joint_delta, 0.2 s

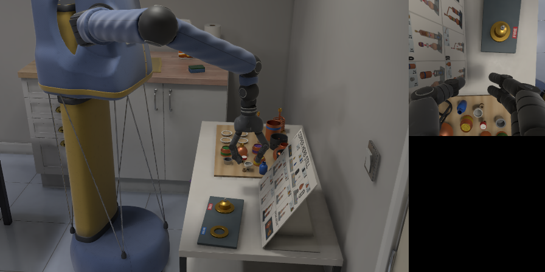R joints 107 39 -126 105 -67 -1 -35, 767 -297 149, 9 -12 -99, -99 -15 -7, 48, tips 0 -36 176, 15 35 178, -15 35 178. Torso joints 779. Base. Camera 1086 -1845 994, -28 86 -43, 95 32 2

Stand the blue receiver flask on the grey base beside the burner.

R500475501502503490430501t500499500i500500500m500501500 T501 B500500500
